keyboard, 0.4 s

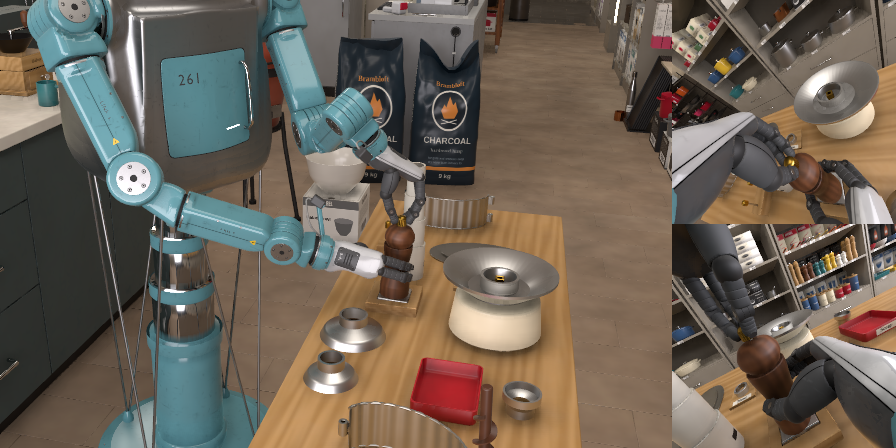R 125 629 1331, 68 41 61, 67 0 -75, 38, tips 17 20 125, 21 73 125, 5 74 125. L 131 531 1333, 0 100 -2, -94 -1 -33, 10, tips 15 -34 124, 23 -60 125, 6 -59 125. Base. Camera 1490, 1 38 92, 100 -2 0

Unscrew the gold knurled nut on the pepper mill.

R> x15 L> a2 f1 i1 q6 x10 thumb 1 5 2 index 1 -3 1 middle 0 -4 2
